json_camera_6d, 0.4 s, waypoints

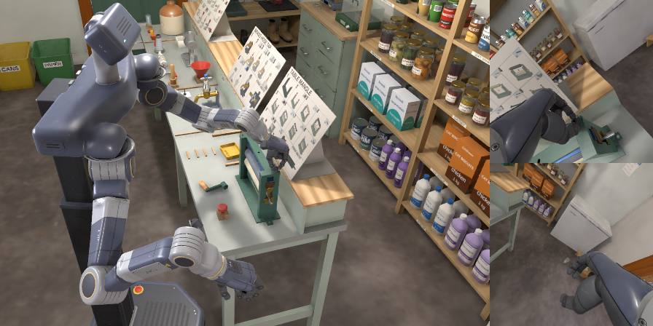R -16 318 1098, -2 79 61, 98 -11 17, 40, tips 15 20 124, 23 74 125, 6 75 125, -10 40 66, -21 39 59. L 116 12 1627, -2 80 61, -96 16 -25, 3, tips 15 -33 125, 17 -57 125, 7 -45 63, -10 -43 56, -22 -41 51. Base. Camera 1243, 2 -79 -61
{"right": {"position": [-0.016, 0.318, 1.098], "rotation": [-0.204, -0.601, 0.773, 0.979, -0.111, 0.173], "gripper": 0.040, "thumb": [0.015, 0.020, 0.124], "index": [0.023, 0.074, 0.125], "middle": [0.006, 0.075, 0.125], "ring": [-0.010, 0.040, 0.066], "little": [-0.021, 0.039, 0.059]}, "left": {"position": [0.116, 0.012, 1.627], "rotation": [0.294, 0.584, -0.757, -0.956, 0.163, -0.245], "gripper": 0.003, "thumb": [0.015, -0.033, 0.125], "index": [0.017, -0.057, 0.125], "middle": [0.007, -0.045, 0.063], "ring": [-0.010, -0.043, 0.056], "little": [-0.022, -0.041, 0.051]}, "base": [0.000, 0.000, 0.000]}

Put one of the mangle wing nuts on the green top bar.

{"right": {"position": [-0.016, 0.318, 1.098], "rotation": [-0.204, -0.601, 0.773, 0.979, -0.110, 0.173], "gripper": 0.040, "thumb": [0.015, 0.020, 0.124], "index": [0.023, 0.075, 0.125], "middle": [0.006, 0.075, 0.125], "ring": [-0.010, 0.040, 0.066], "little": [-0.022, 0.039, 0.059]}, "left": {"position": [0.115, 0.007, 1.623], "rotation": [0.294, 0.585, -0.755, -0.955, 0.161, -0.248], "gripper": 0.004, "thumb": [0.015, -0.032, 0.125], "index": [0.017, -0.058, 0.125], "middle": [0.006, -0.045, 0.063], "ring": [-0.010, -0.043, 0.056], "little": [-0.022, -0.041, 0.051]}, "base": [0.000, 0.000, 0.000]}
